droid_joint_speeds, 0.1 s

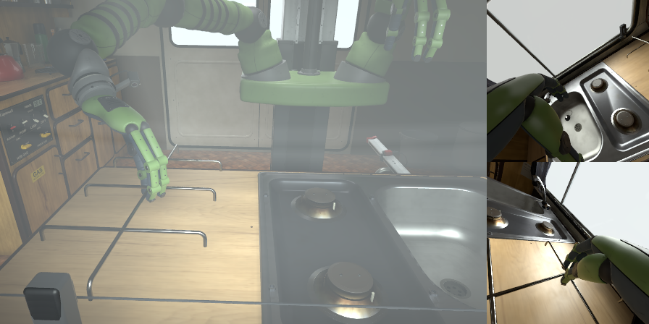R joints 32 67 31 41 3 50 -79, 855 -399 888, 17 17 -97, 68 69 24, 16, tips 18 52 144, 26 82 145, 7 84 146. L joints -34 38 -15 83 -37 36 43, 729 29 1098, 0 0 -100, -100 0 0, 118, tips 15 27 141, 23 -110 144, 6 -110 144. Torso joints 479. Camera 1331 -226 1146, -91 -2 -40, -3 100 2

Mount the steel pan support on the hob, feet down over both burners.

[-0.08, -0.21, -0.03, 0.57, 0.01, -0.47, 0.17, 1.00, 0.000, 0.000, 0.000, 0.000, 0.000, 0.000, 0.000, 0.000, 0.000, 0.00, 0.00, 0.00, 0.01, 0.00, 0.00, 0.00, 0.00, 0.000, 0.000, 0.000, 0.000, 0.000, 0.000, 0.000, 0.000, 0.000, 0.000]
